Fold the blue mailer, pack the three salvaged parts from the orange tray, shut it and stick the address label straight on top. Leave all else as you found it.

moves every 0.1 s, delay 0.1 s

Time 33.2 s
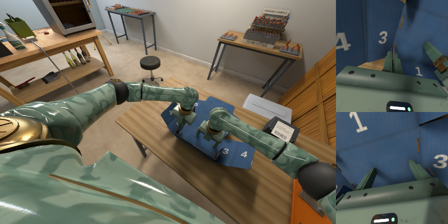C551 R550648317500600501578501437090e591578258 L517639331491599488581500441014e451571331

L499493499505499497500
L508498511504500497500
L518503526505500496500
L525506536508500495500
L531507546510500494500
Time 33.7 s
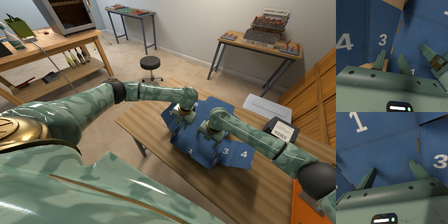C551 R550648317500600501578501437090e591578258 L519638334498600496581499441034e449571332

L535507552510500493500
L533506550509500493500
L529504542508500495500
L521502531506500496500
L514501521504500497496
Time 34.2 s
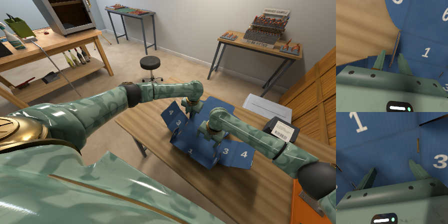C551 R550648317500600501578501437090e591578258 L536641358508599511581500441034e465572328

L507500511
L503500504501500499496
L502500501
L501500501500500500496
hold
